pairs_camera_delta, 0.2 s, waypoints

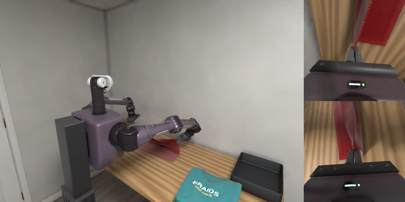R 223 344 1323, -56 66 50, 64 -3 77, 3. L -184 260 1613, 13 90 41, -56 41 -72, 3. Base. Camera 779, 0 -97 -24

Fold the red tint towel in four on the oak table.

R: position x=+8 y=+3 z=+10 rotation rx=+3.5 ry=+0.4 rz=-2.6 grip=-3 | L: position x=+9 y=-3 z=+12 rotation rx=-2.1 ry=-0.4 rz=+1.7 grip=-3 | base forward=+0 left=+0 turn_left=+0.0
